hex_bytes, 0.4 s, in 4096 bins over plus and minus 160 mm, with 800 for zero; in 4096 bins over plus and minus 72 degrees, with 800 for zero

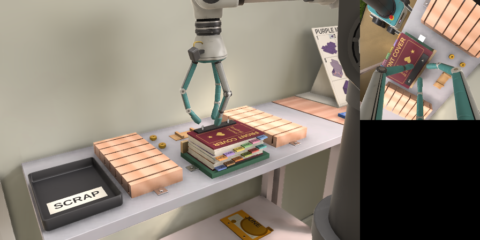R 68 272 730, 2 100 -2, -55 3 84, 42, tips 0 -27 199, 24 14 199, -23 13 199. Base. Camera 1144, -1 35 94, 100 2 0

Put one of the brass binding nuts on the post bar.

8DA8D87AA7ED7FC655D9C8008547ED7A97D17ED8577C97EC800800800
